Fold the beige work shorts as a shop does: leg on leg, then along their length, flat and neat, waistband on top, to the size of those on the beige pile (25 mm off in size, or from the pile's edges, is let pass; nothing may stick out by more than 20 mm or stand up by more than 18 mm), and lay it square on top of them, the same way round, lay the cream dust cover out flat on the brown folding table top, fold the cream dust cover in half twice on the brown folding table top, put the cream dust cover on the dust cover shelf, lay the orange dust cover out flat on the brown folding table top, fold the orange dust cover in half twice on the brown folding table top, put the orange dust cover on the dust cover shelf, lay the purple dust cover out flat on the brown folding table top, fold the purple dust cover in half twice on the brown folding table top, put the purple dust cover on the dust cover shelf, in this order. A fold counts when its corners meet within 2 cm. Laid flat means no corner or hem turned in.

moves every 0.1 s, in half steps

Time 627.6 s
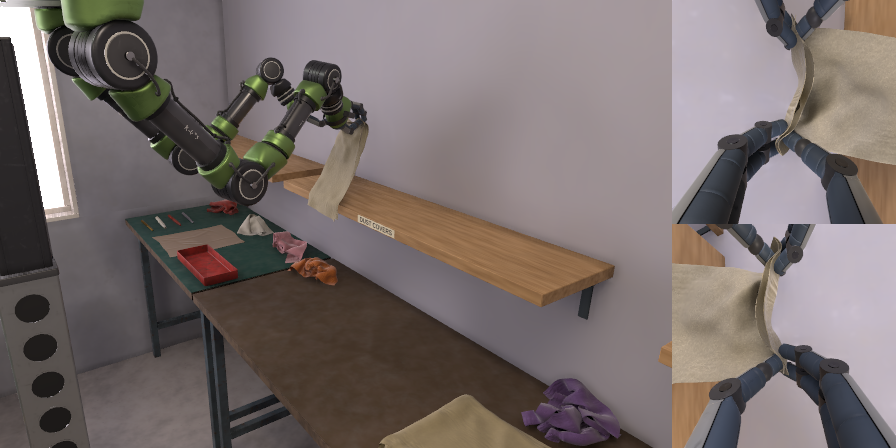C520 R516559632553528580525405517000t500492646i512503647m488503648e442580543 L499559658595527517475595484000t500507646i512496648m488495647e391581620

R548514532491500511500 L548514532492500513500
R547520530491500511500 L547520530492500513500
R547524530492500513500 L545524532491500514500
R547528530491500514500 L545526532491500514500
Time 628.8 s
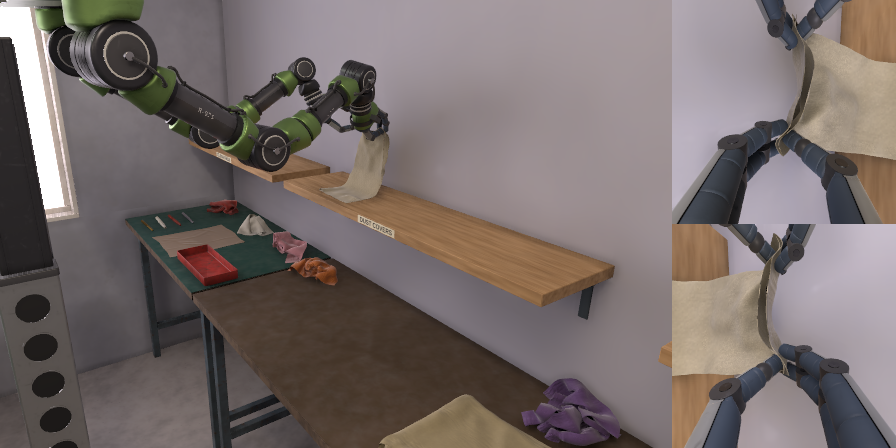C520 R532568643548543576539412526000t500493646i512503647m488503648e453564551 L515567669589543514461589475000t500507646i512496648m488495647e403565627

L499498498
hold
R502498499 L500498500
R502498499 L500498500
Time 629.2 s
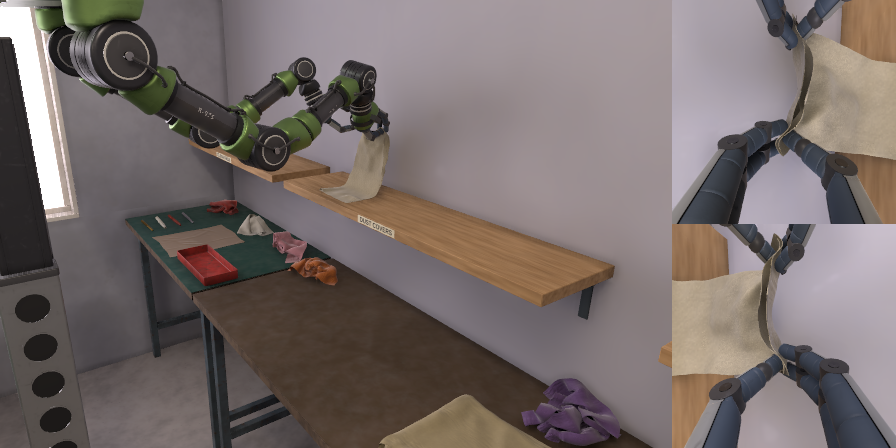C520 R532568643548544576539412526000t500493646i512503647m488503648e454563551 L515567669589543514461589475000t500507646i512496648m488495647e403565627

hold
hold
hold
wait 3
R504514502496500505500 L504514502496500505500
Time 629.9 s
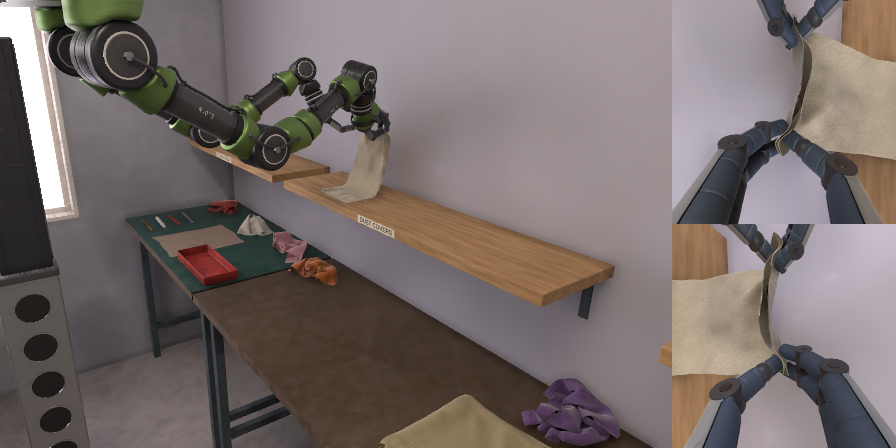C520 R532568643548544576539412526000t500493646i512503647m488503648e454563551 L515567669589543514461589475000t500507646i512496648m488495647e403565628

R509532506494500509500 L509532506493500510500
R514546509491500514500 L516546508491500514500
R514552509491500514500 L516550508491500514500
R505548504492500513500 L507548503492500513500
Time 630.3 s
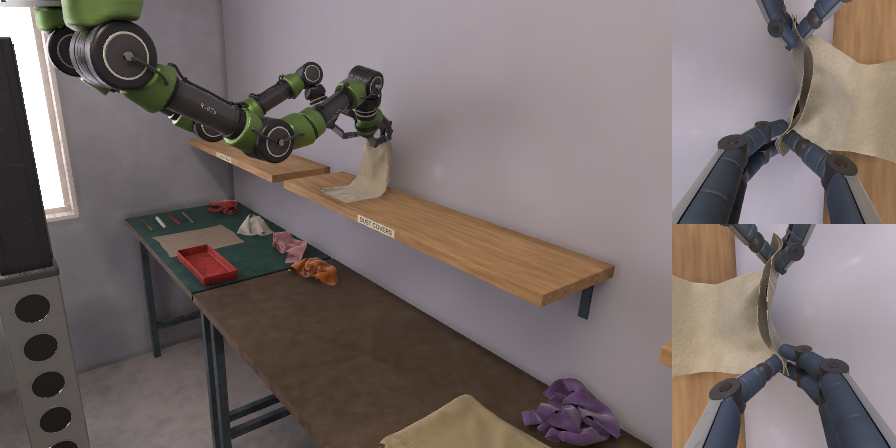C520 R535575645544550574545416530000t500493646i512503647m488503648e456559552 L518574671586550511455584470000t500507646i512496648m488495647e405561629

R494546495493500510500 L494546495494500512500
R483540487494500509500 L483542487494500509500
R478540484494500509500 L475540483494500509500
R473536480 L472536481
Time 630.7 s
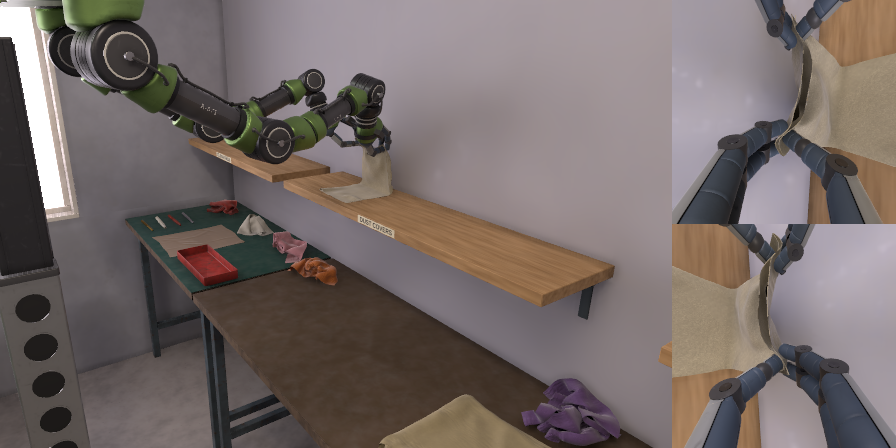C520 R533582643542555573549419532000t500493646i512503647m488503648e456559552 L516581669583554510451581468000t500507646i512496648m488495647e405561629

R469534478 L469532481
R466532477 L466532477
R465530479 L466528477
R465528479 L465530476
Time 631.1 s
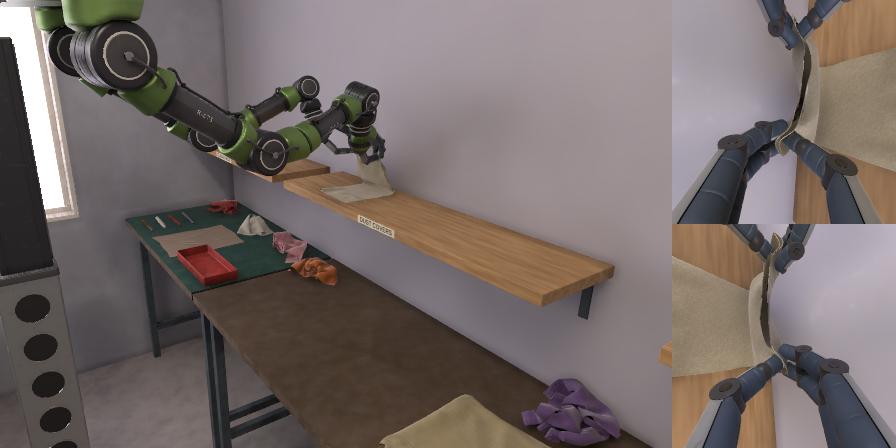C520 R528587640541556572550420533000t500493646i512503647m488503648e453566550 L511587666583555510450580467000t500507646i512496648m488495647e402567627

R464526477 L465528476
R465528476 L465528476
R465526476 L468526476
R474518482 L475520483
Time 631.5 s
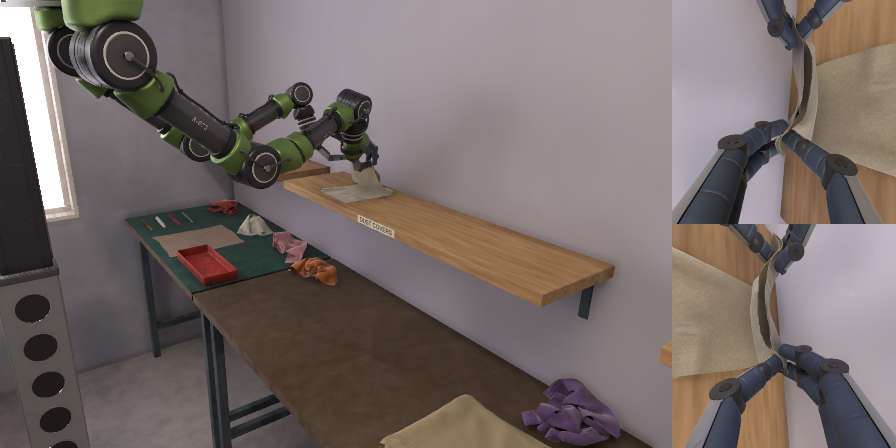C520 R523592637541556572550420533000t500493646i512503647m488503648e448573546 L506591663583555509450580467000t500507646i512496648m488495647e397574624

R485510489 L485510489
hold
hold
hold
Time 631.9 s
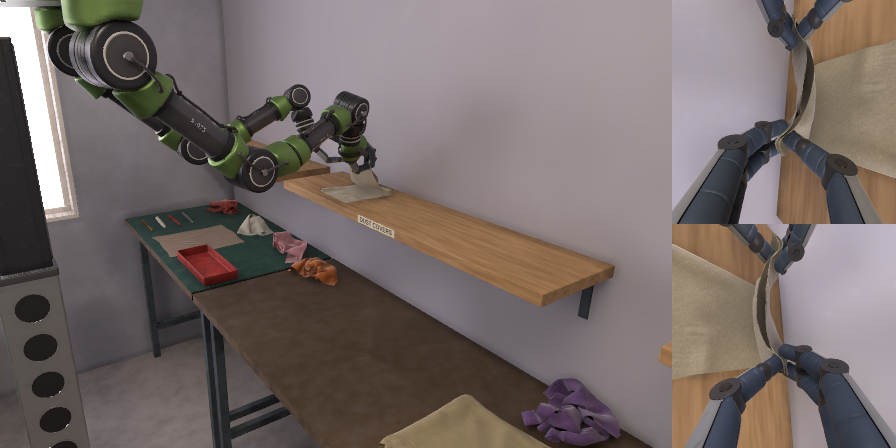C520 R522593636541556572550420533000t500493646i512503647m488503648e447575545 L505592662583555509450580467000t500507646i512496648m488495647e396576623

hold
hold
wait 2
R495496496 L495498496
hold
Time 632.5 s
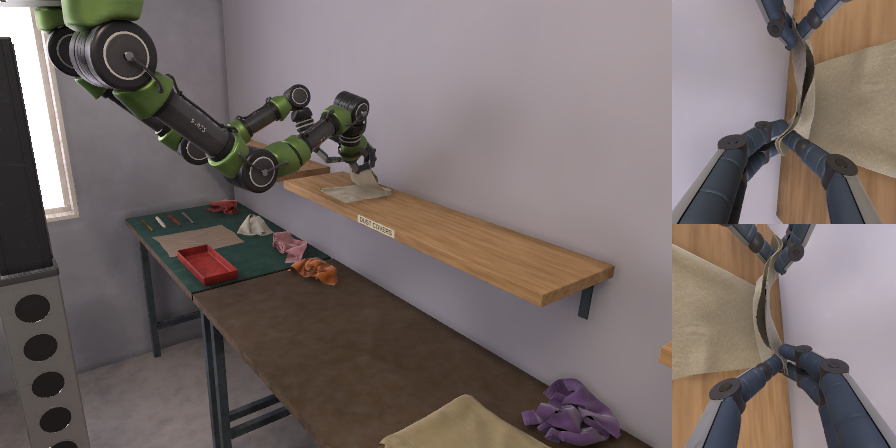C520 R522593636541556572550420533000t500493646i512503647m488503648e447575545 L505592662583555509450580467000t500507646i512496648m488495647e396576623

hold
hold
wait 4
R487510492500502500500 L488508494
R475520486502504499500 L477520489502502499500
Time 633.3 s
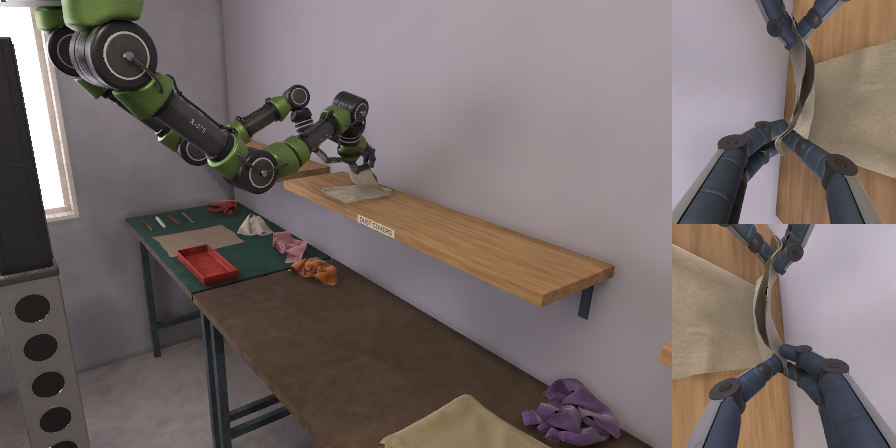C520 R521593636541556572550420533000t500493646i512503647m488503648e447575545 L504593662583556509450580467000t500507646i512496648m488495647e395576623

R466530480500506497500 L469530485502504499500
R462532478 L467530485500506497500
R459532478500506497500 L465532486500506497500
R459534478 L465534486500506497500
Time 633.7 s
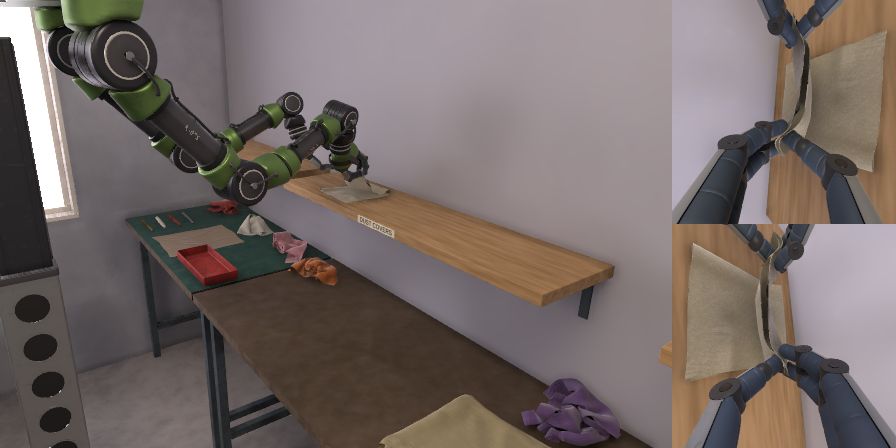C520 R515598633544555571550419531000t500493646i512503647m488503648e441581542 L499598660583555507450581469000t500507646i512496648m488495647e391581621

R463534480502504499500 L469534485
R468534479 L472534486502502499500
R472534481502502499500 L475532486
R472532481 L475532486502500499500
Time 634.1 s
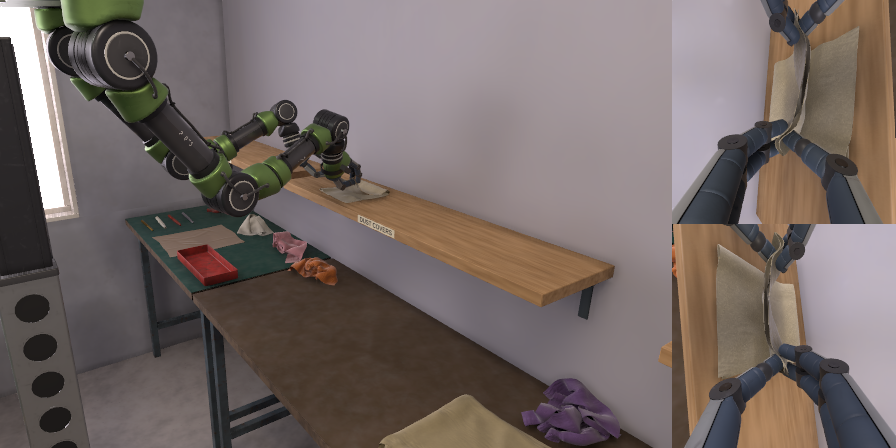C520 R510604630546554571550419530000t500493646i512503647m488503648e436587538 L495604658584554507450581470000t500507646i512496648m488495647e386586619

R473532483500500497500 L475532486502500499500
R473530483 L473532487
R478528486 L477528489502500499500
R483524487502500499500 L484524492
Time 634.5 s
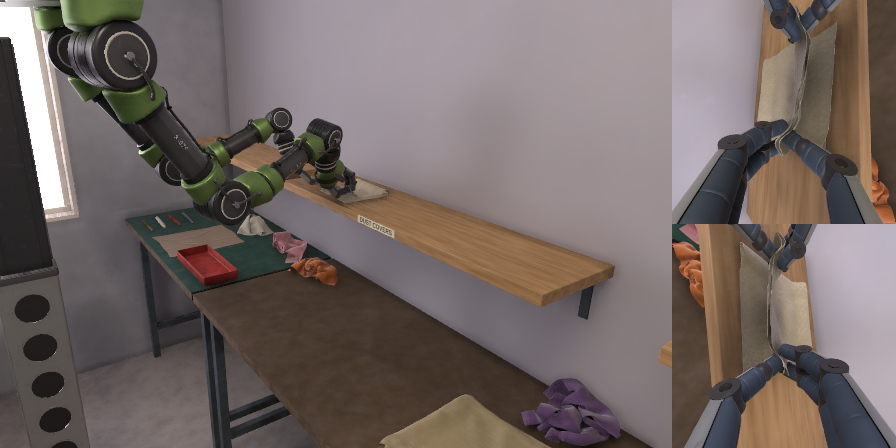C520 R507609628546554571549418530000t500493646i512503647m488503648e432590535 L492609656584553507451582471000t500507646i512496648m488495647e381589616

R489520491 L490522493
R490520493 L493520493
hold
hold
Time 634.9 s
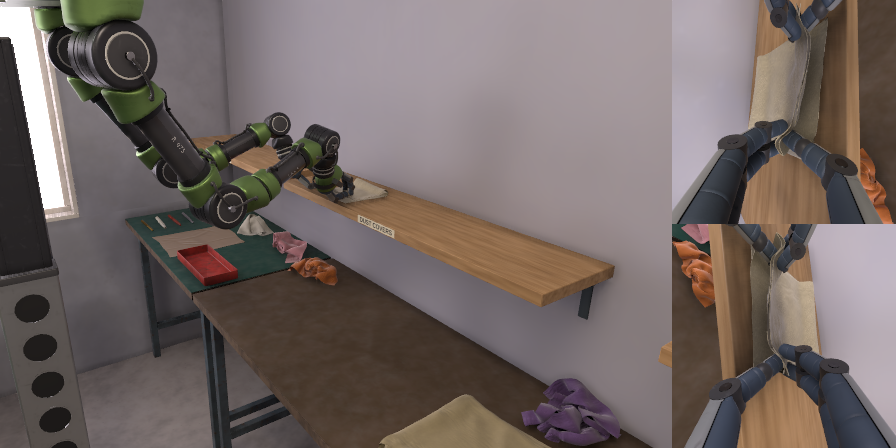C520 R506612627546553571549418529000t500493646i512503647m488503648e430592533 L491612655584553507451582471000t500507646i512496648m488495647e380591615

hold
R498500497 L496500498
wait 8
Rt500519489i500485492m500484491 Lt500480489i500516491m500515492
Rt500510494i500494496m500493495 L499496498t500490494i500507495m500506496
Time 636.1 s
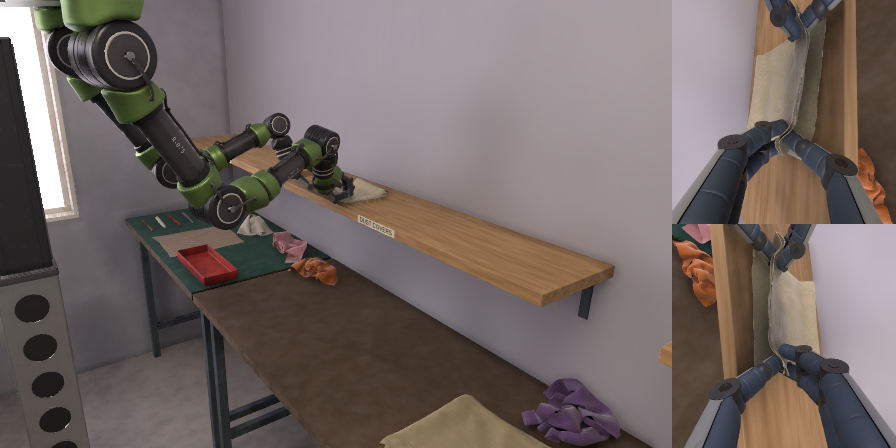C520 R505612627546553571549418529000t500493646i512503647m488503648e430592532 L490612655584553507451582471000t500507646i512495648m488495647e379591615

Rt500496499i500507499m500508499 Lt500504498i500494498m500494498
R499496498t500490500i500512499m500512499 Lt500511500i500488499m500488500
Rt500488500i500514500m500514499 Lt500512501i500488500m500487501
Rt500491501m500510500 L499498498t500509501m500491501
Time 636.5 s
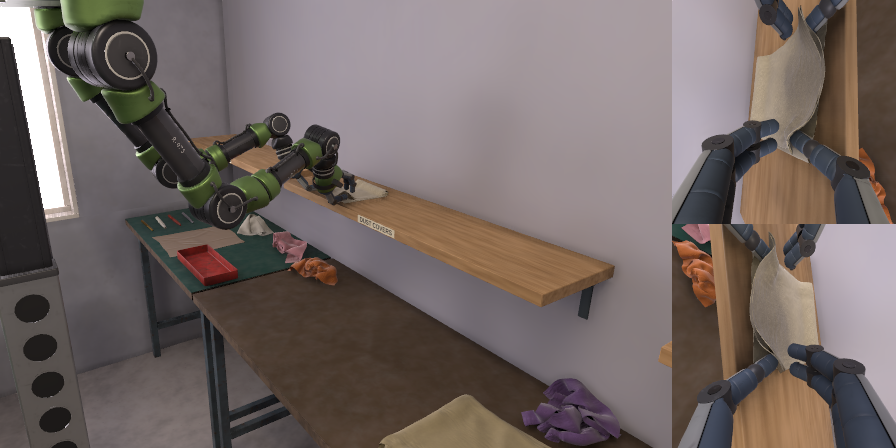C520 R506612627546553571549418529015t500483645i512515646m488515646e430592533 L490612655584553507451582471015t500517646i512485646m488484647e379591615

Rt500497500i500505500m500504500 Lt500503500i500497500m500497500
Ri500501500
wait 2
L499496498
R499496498
R496496498 L498496497
R492496496 L494496495
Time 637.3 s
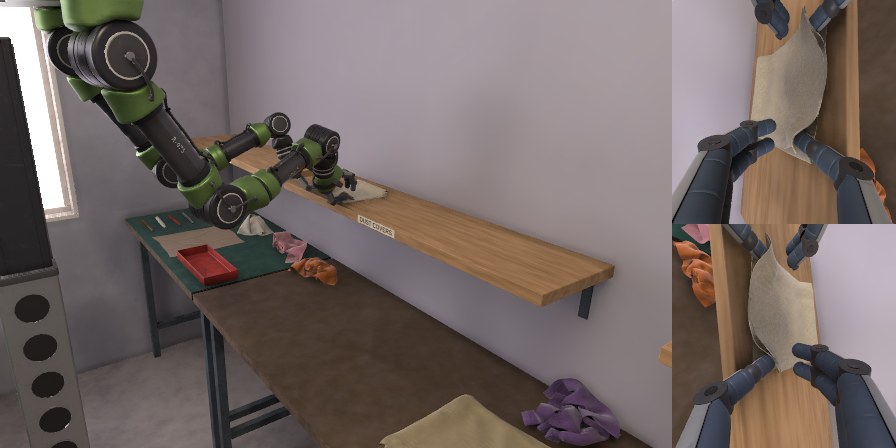C520 R506612627546553571549418529019t500482645i512517646m488517646e430592533 L491611655584553507451582471018t500518646i512483646m488483647e380591615

R487498492 L489498491
R485500489 L485498489
R482500486 L482500489
R481500487 L481498487
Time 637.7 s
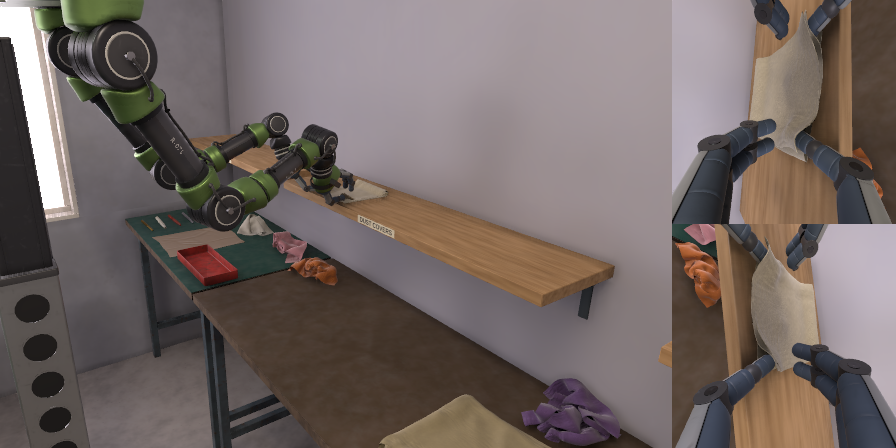C520 R504612625546553571549418529019t500482645i512517646m488517646e429593531 L489611654584553507451582471018t500518646i512483646m488483647e378592614

R481498487 L481498487
R482498489 L482500486
R481500487 L481500487
R475498483 L475498483500500497500
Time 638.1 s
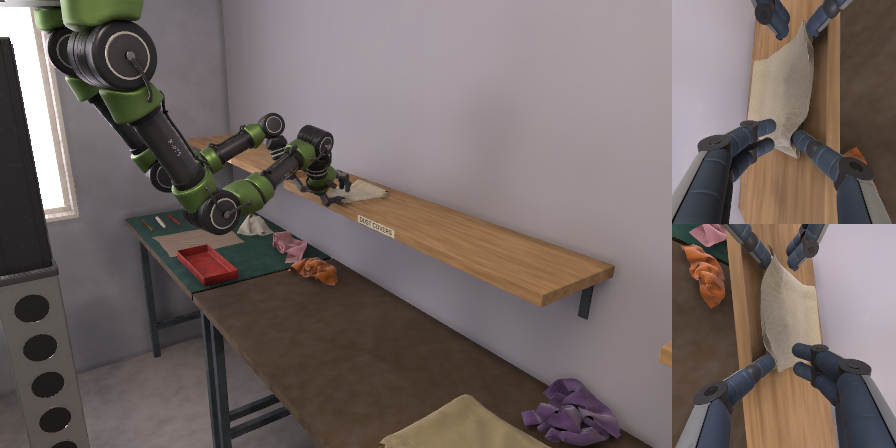C520 R501612624546553571549418529019t500482645i512517646m488517646e427595530 L486612652584553507451582471018t500518646i512483646m488483647e376594613

R470496480502500499500 L470496480
R468496476 L466496477502500496500
R469492478 L469490478
R478478484500500500500 L475480483500500500500
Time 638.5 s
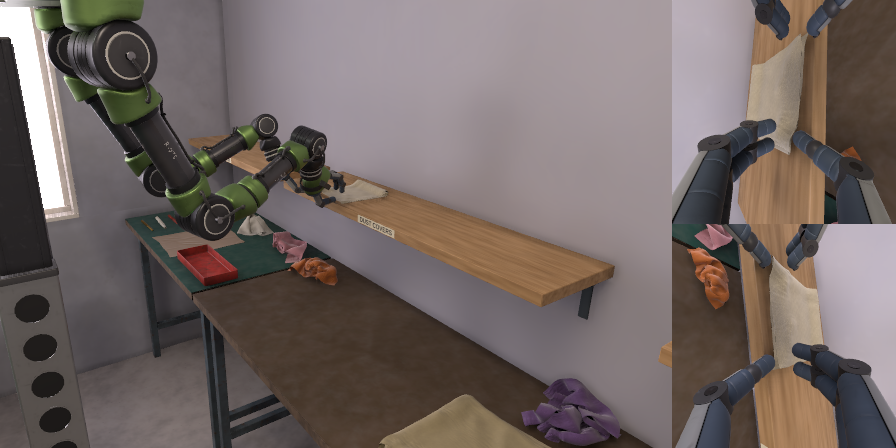C520 R497611621547552571549418529019t500482645i512517646m488517646e423597527 L482611650585552507452583472018t500518646i512483646m488483647e371596610

R486468491497500502500 L486468491498500504500
R492460496496500505500 L492462496496500508500
R496458498496500508500 L496458498496500508500
R496456498496500508500 L495456496496500508500
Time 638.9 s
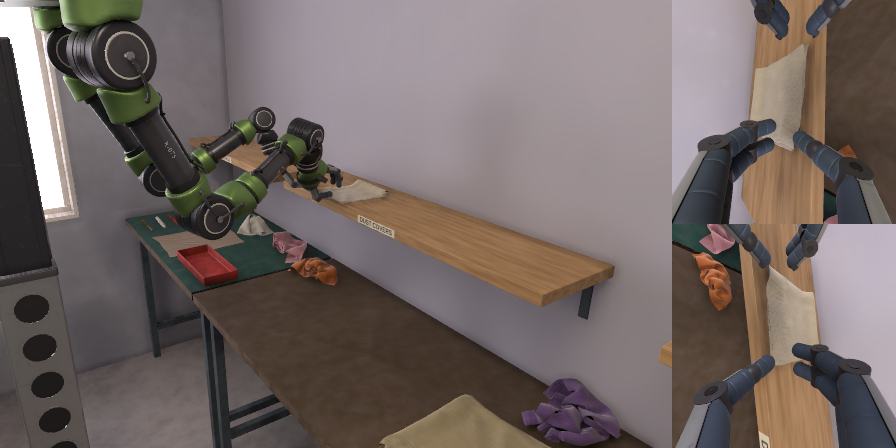C520 R495606620546555570551419530019t500482645i512517646m488517646e424596528 L480606649584554507450581470018t500518646i512483646m488483647e373596611

R498460497 L494460495496500505500
R496472495498500504500 L494472495
R496484495 L495484496498500501500
L496492498
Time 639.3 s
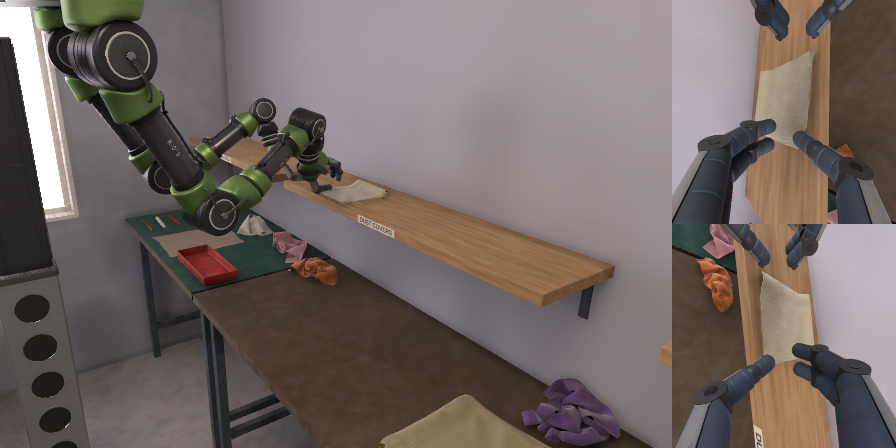C520 R495602619544557570553421531019t500482645i512517646m488517646e426595530 L479601648582556506448579469018t500518646i512483646m488483647e375594612

hold
hold
hold
hold
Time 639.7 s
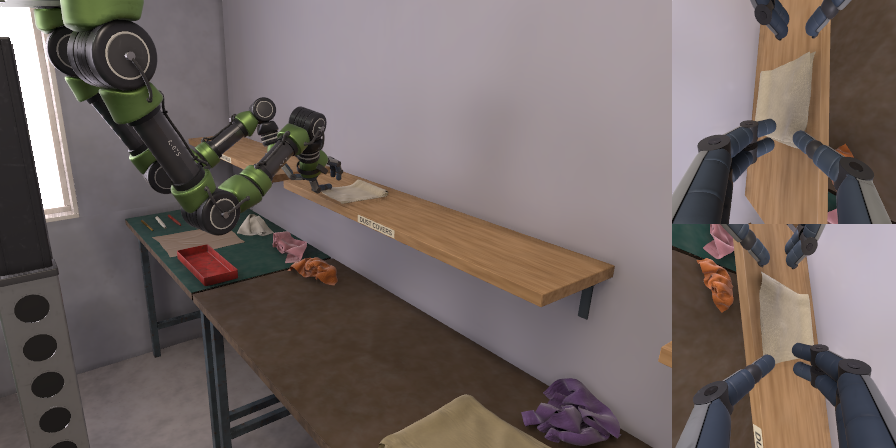C520 R495601619544557569553421531019t500482645i512517646m488517646e426595530 L479601648582557506448579469018t500518646i512483646m488483647e375594612

R499502488501496492500t500497500i500503500m500504500 L477504502498490501500t500503500i500497500m500498500
R500504480505492484500t500494500i500506500m500506500 L456508504497478500500t500511500i500489500m500489500
R502508472508490477500 L440512509496468501500t500519500i500481500m500481500
R502508469510488476500 L433512509497464500500t500517500i500482500m500482500
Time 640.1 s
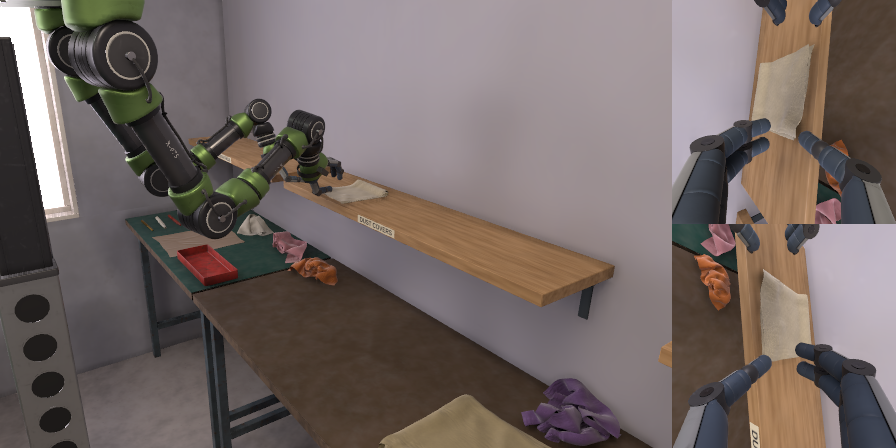C520 R495602618545553572547417531028t500477645i512522646m488522646e424597527 L475602649581557512450579463037t500528646i512474647m488474647e371596610

R502508469508488474500 L431514510496462501500
R502508469508488474500 L432516512496462501500
R504510468508488474500 L433516514496462501500
R505510469510488473500 L435518513494462499500
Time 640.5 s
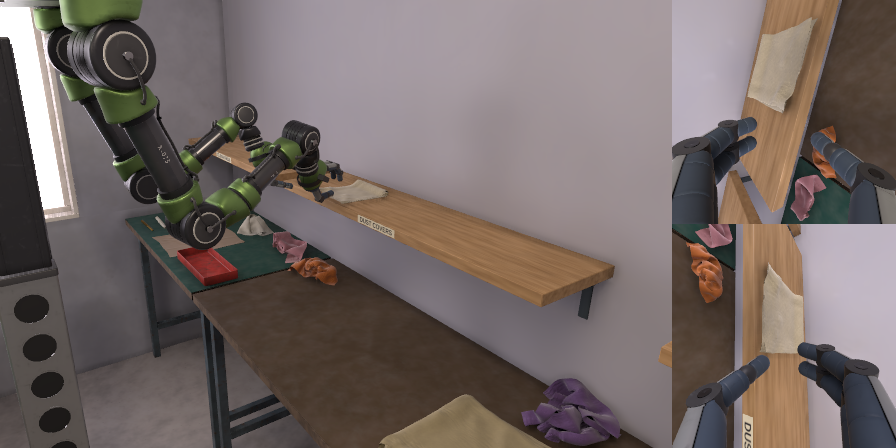C520 R496603613547543577533411530031t500476645i512523646m488523646e419600520 L464605652577558527459578452059t500538646i512462646m488463647e363600606

R506512471511488477500 L437524511489464498500
R506516471513490481500 L440530509482466499500
R508520470515490484500 L444536508477470499500
R509524471517490485500 L446540507473470500500
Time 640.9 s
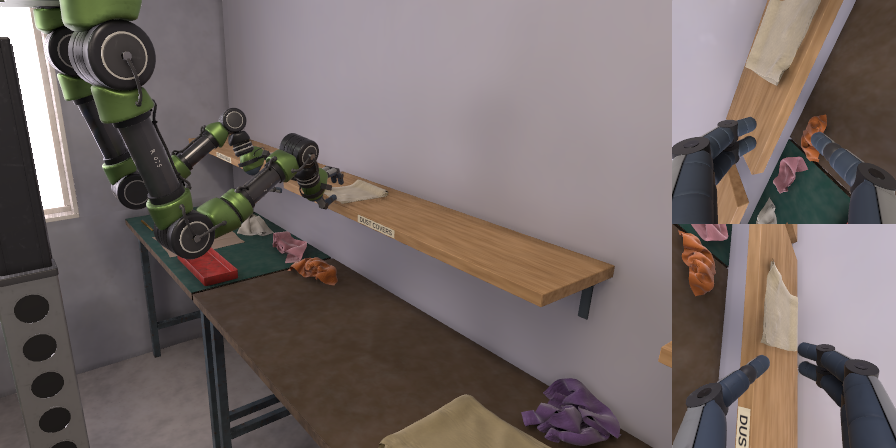C520 R497605609546533583521406525031t500476645i512523646m488523646e415603514 L455609654571560536470573439059t500539646i512462646m488462647e355603603

R509524471517490485500 L447542509473470500500
R509524471515490487500 L447540509472470498500
R512522472515490487500 L447542509473470497500
R510522470515490487500 L447540509473470497500
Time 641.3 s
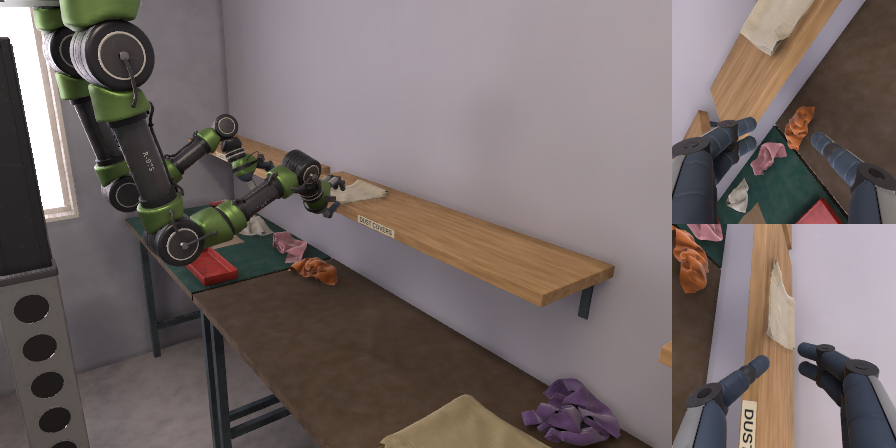C520 R499609605543522587513403518031t500476645i512523646m488523646e411604509 L446616656566565538481563425059t500539646i512462646m488462647e350604601

R512522472517490485500 L445542510472472498500
R510522473515490487500 L450538509474472499500
R508514480513494491500 L462530505480480500500
hold
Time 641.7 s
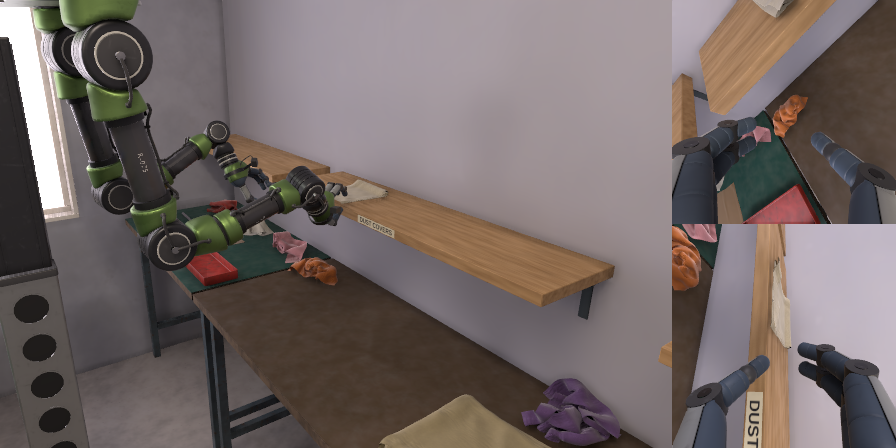C520 R501612601540512591505401511031t500476645i512523646m488523646e408605506 L439622657560570538494552415059t500539646i512462646m488462647e345605598

L490506500
hold
hold
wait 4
L500500500
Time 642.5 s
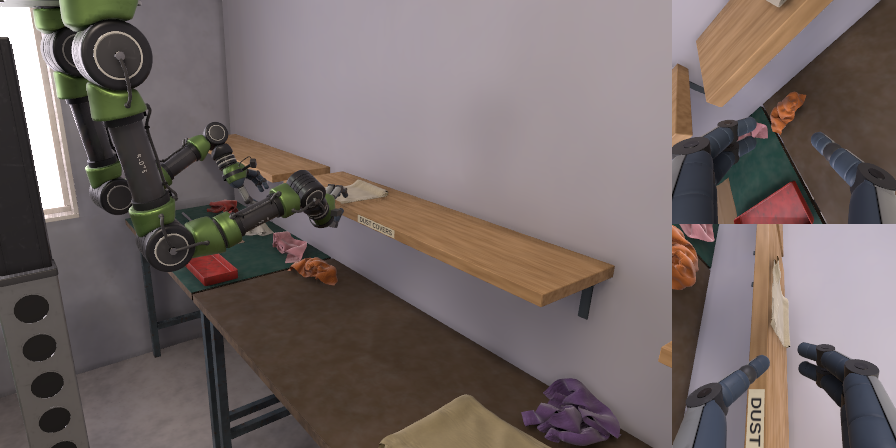C520 R501613600539510591504401509031t500476645i512523646m488523646e408605505 L438623658560571538495550414059t500539646i512462646m488462647e344605598

hold
hold
hold
hold
R486502515493490490500t500491500i500509500m500509500 L491494504503502498500
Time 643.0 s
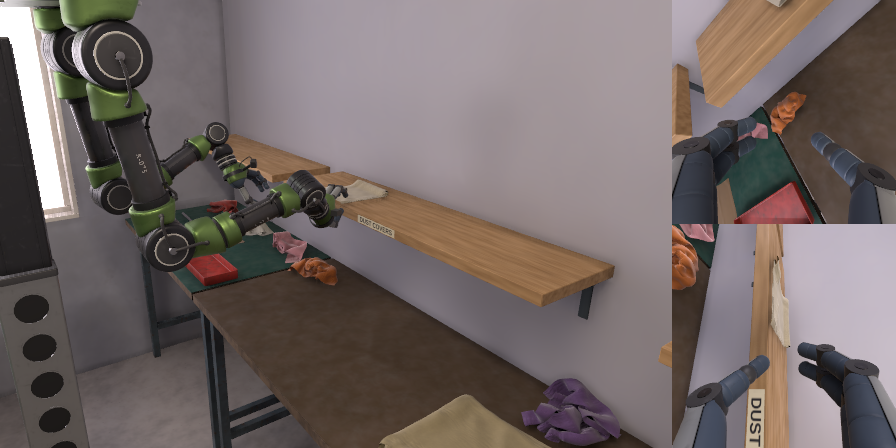C520 R501613600539510591504401509031t500476645i512523646m488523646e408605505 L438624658560571538495550414059t500539646i512462646m488462647e344605598

R475506530484478482500t500488500i500512500m500513500 L481490509506504495500
R466510545480470475500 L475486513510508493500
R461514548476466473500i500506500m500506500 L473484514513508493500
R459516549477466472500 L473484514513510493500
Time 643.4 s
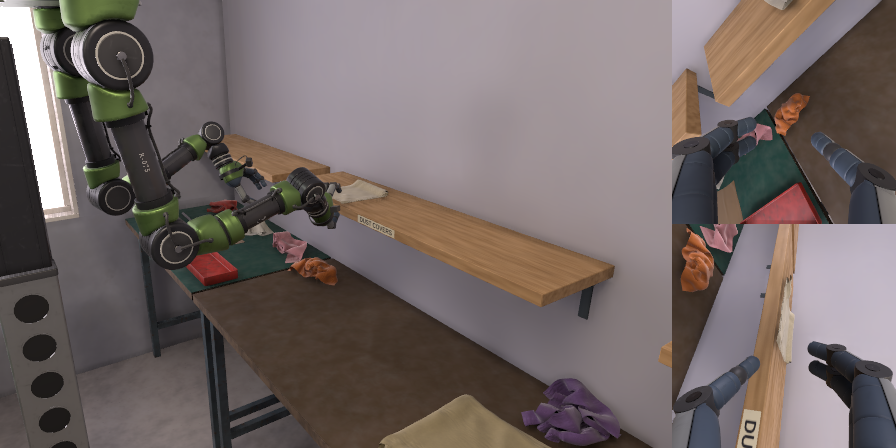C520 R497614606529515595492402518053t500464645i512534646m488535646e410605507 L435622660563568539494554416059t500539646i512462646m488462647e343605597

R459514549477464472500 L473486514513508493500
R458516548477464472500 L472486513513510493500
R458516545476464473500 L474484512513508493500
R457516543476464473500 L473484510511508495500
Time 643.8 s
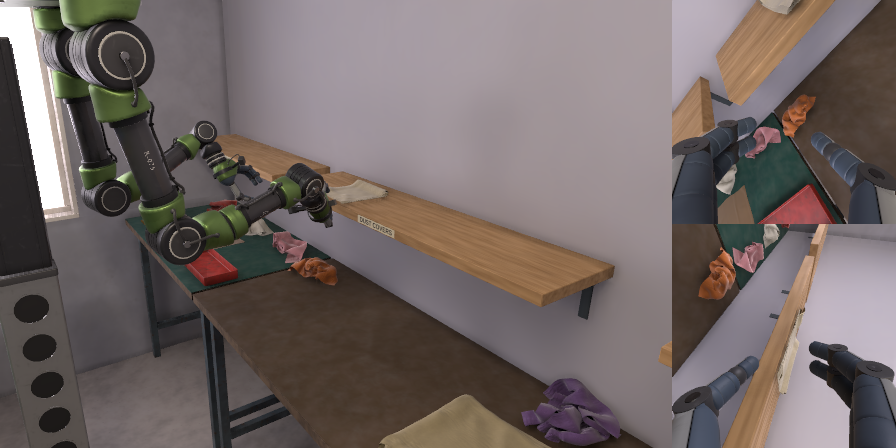C520 R490617614513524596473408527054t500464645i512535646m488535646e412604511 L431620662567563540492559420059t500539646i512462646m488462647e340606595

R457518539476464473500 L471484511511508495500
R457516539477464472500 L470484510511510495500
R456518534477464472500 L471484508513510493500
R457518533478464474500 L471484508513508493500
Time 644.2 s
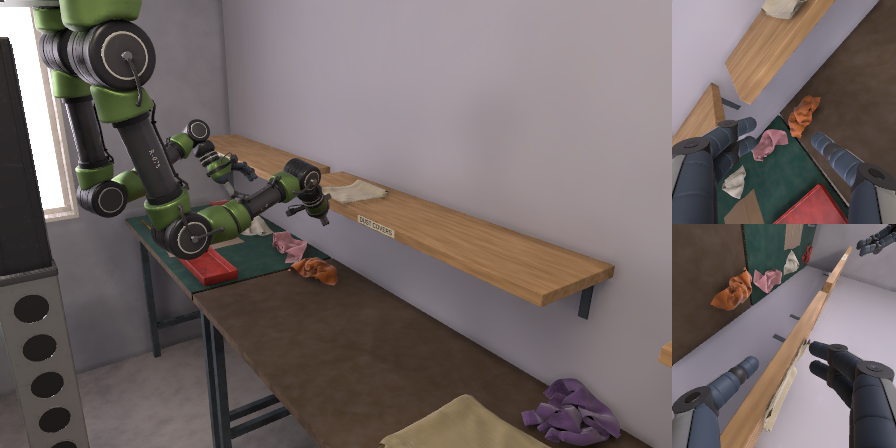C520 R483620621499536593454417531055t500464645i512535646m488535646e414603515 L427617664571558540490564424059t500539646i512462646m488462647e338606593

R458518531478464474500 L473484507514508495500
R460518529477464475500 L472484506512508496500
R458518528476464473500 L472482506512508496500
R460516527476464473500 L472484506512508496500
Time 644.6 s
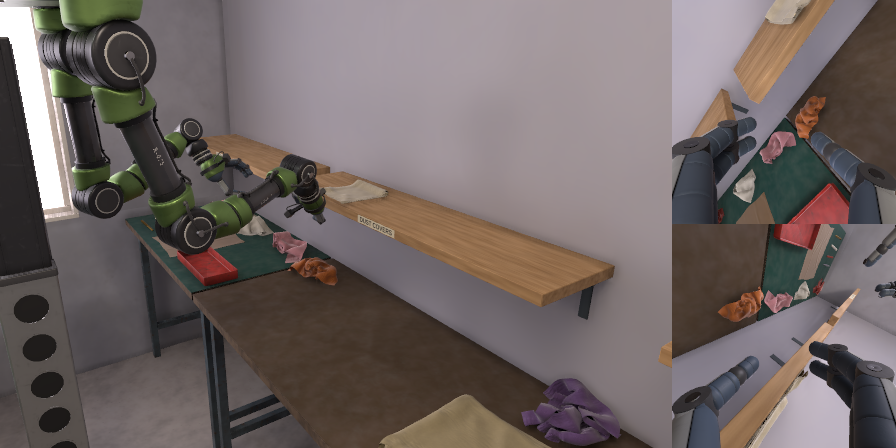C520 R477624625487548587437428530055t500464645i512535646m488535646e416601519 L423615665574554540488570429059t500539646i512462646m488462647e336606591

R458516523477462472500 L471484504512508496500
R461516521477464475500 L472484503514508495500
R460514519477464475500 L471484501514510495500
R461512518477464475500 L471484501512510496500
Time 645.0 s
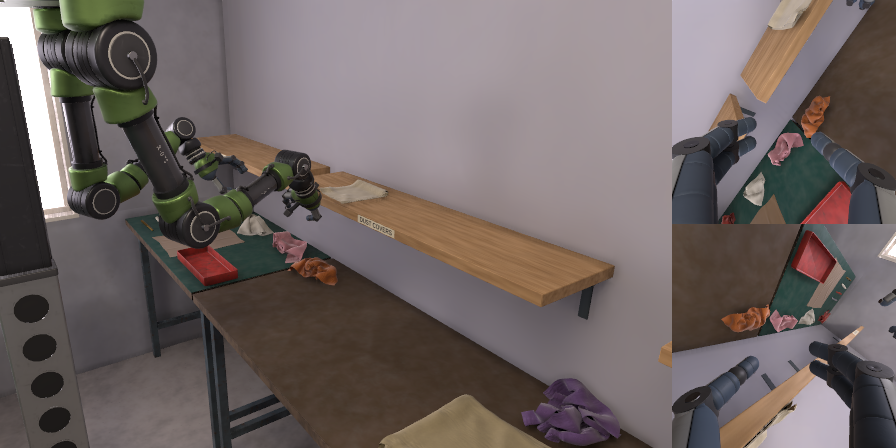C520 R470627629478561576422442524055t500464645i512535646m488535646e416600524 L419612666577549540487575435059t500539646i512462646m488462647e334606589

R463512517477462475500 L471482501513508498500
R465512516477462475500 L473482500513508498500
R468512513477462475500 L472484498513508498500
R467510512477464475500 L472482498513508498500
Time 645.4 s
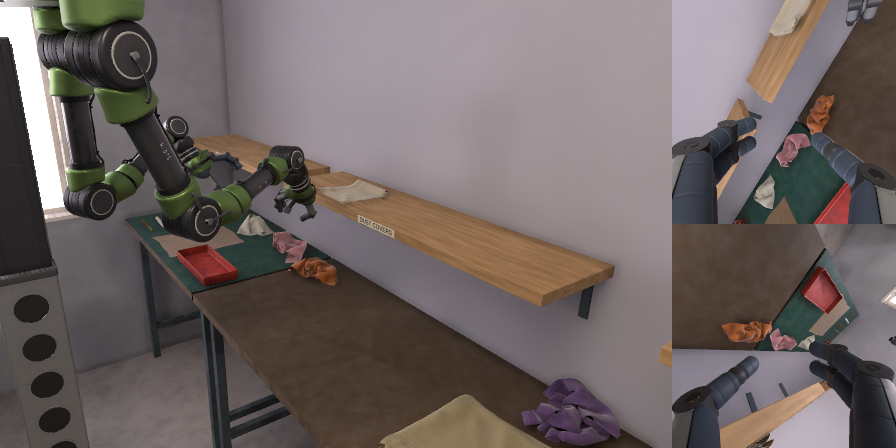C520 R464629632473573563411456513055t500464645i512535646m488535646e417598529 L415610667580545539485579441059t500539646i512462646m488462647e333606586

R468508511477464475500 L470482497513508498500
R469506508477464475500 L472482496513508498500
R471504508477462475500 L471484494513508498500
R473502507477464475500 L473484493513508498500
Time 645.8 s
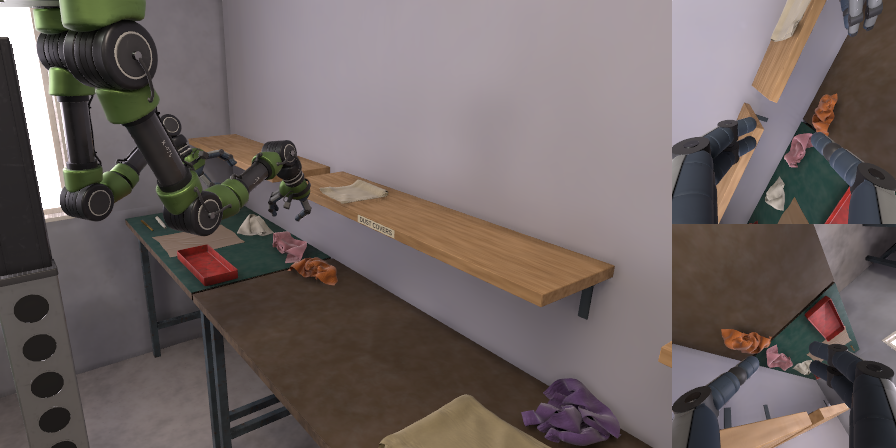C520 R460631633473584547405469500055t500464645i512535646m488535646e416597533 L410607666582541539483583447059t500539646i512462646m488462647e332606584

R473502507477464475500 L474484494513508498500
R475498506477464475500 L475484493513510498500
R475498506474464474500 L474484492513510498500
R477494506474464474500 L473484490514508499500
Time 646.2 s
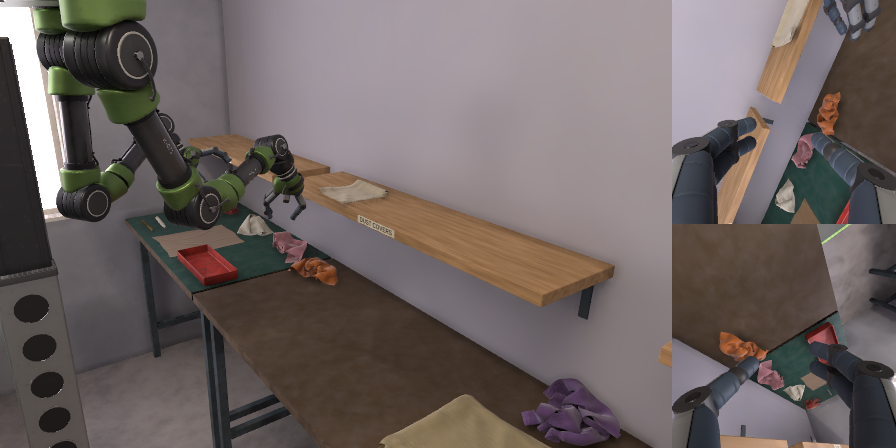C520 R456632634477592530403481484055t500464645i512535646m488535646e415595538 L406605666585538537482587454059t500539646i512462646m488462647e331606581

R477492506474464474500 L473484490514508499500
R476490505475464476500 L473484490514508499500
R479486505475464476500 L473484490514508499500
R479484505474464474500 L475484489513508501500
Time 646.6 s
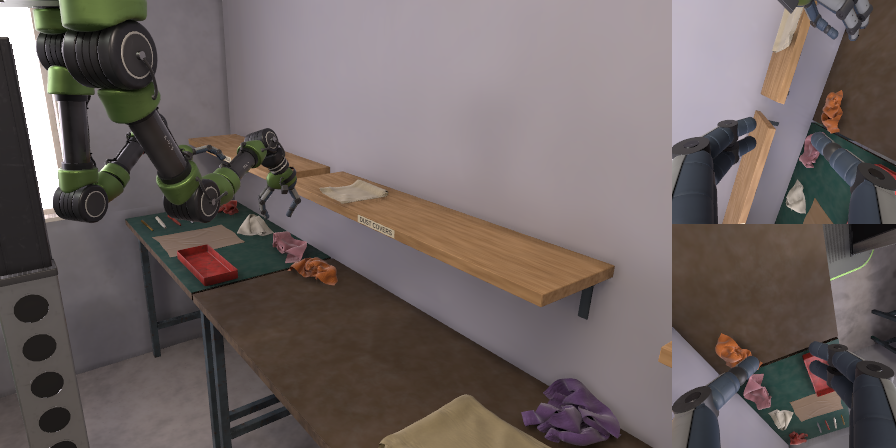C520 R453631635486598513406491467055t500464645i512535646m488535646e413592543 L402603665586535536480590461059t500539646i512462646m488462647e331605578

R482482506474464474500 L475484489513508501500
R480478507474464474500 L475486489513508501500
R480476507474466474500 L476486488513508501500
R482472506474466474500 L475486486513508501500
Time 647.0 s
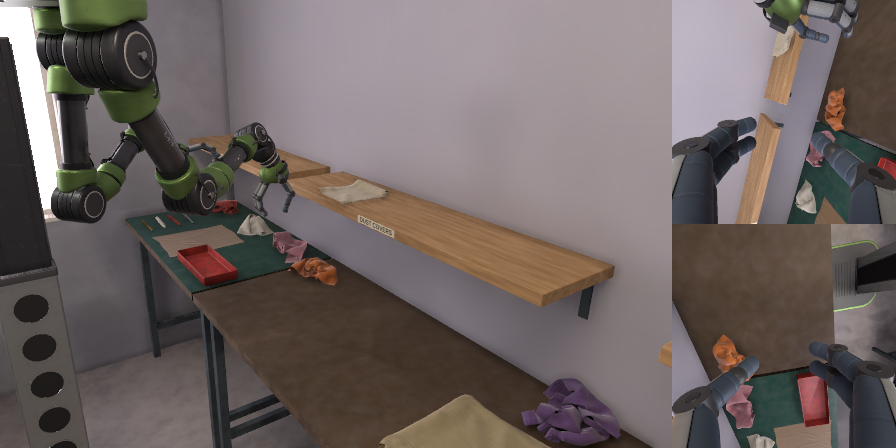C520 R450628636499600497413497450055t500464645i512535646m488535646e411590548 L398600663588532535478592469059t500539646i512462646m488462647e331605575

R482472506475468476500 L477486485513508501500
R487480502483476483500 L482488489510506500500
R491486501490486490500
hold
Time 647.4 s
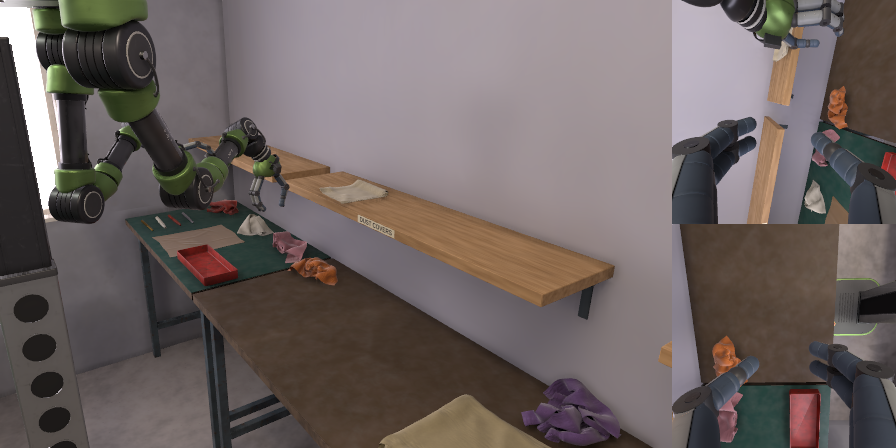C520 R448624637510599487421500438055t500464645i512535646m488535646e409588551 L395599662589531533477594475059t500539646i512462646m488462647e331604573

hold
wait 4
R499500496
L499498496
hold
